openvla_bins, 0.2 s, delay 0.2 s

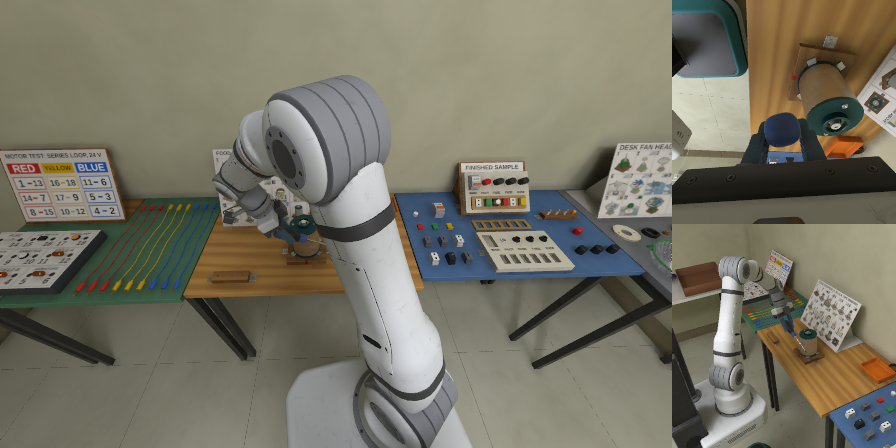R -136 30 695, 40 56 73, -27 -68 68, 33. Base. Camera 710, 0 -71 -71

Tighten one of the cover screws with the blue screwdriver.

131 103 109 120 109 147 1 128 128 128
